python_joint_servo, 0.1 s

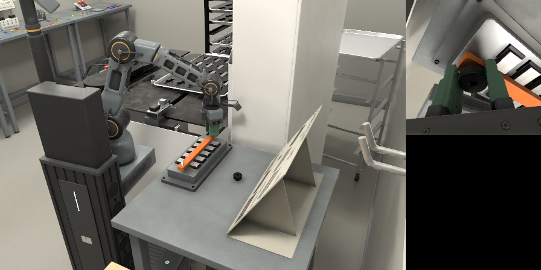R joints 75 10 111 0 60 -26, 166 -382 987, 0 0 -100, -75 -66 0, 30. Torso joints 448. Base. Camera -981 -821 1660, 80 34 -49, 37 -93 -3
arm.servo_j([1.301, 0.172, 1.931, 0.001, 1.044, -0.447])
arm.gripper.move(0.030)
torso.move(0.448)
base.move(0.000, 0.000, 0.000)

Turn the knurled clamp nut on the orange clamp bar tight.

arm.servo_j([1.298, 0.177, 1.925, -0.006, 1.042, 0.014])
arm.gripper.move(0.020)
